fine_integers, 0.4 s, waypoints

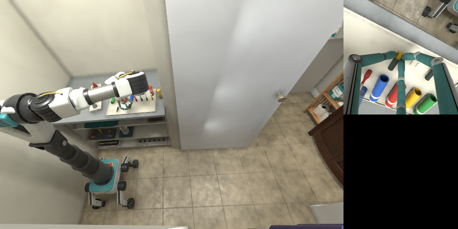R 387 -338 48, 10 -1 -99, 5 100 0, 9, tips 0 -17 200, 6 5 201, -5 5 201. Base. Camera -407 -776 998, 59 6 -81, -2 -100 -9
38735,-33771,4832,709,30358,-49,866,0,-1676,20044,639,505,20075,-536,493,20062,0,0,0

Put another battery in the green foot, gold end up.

41138,-27882,13080,4961,30614,6089,0,0,-417,19689,300,-592,19796,-394,-251,19911,5,-4,0
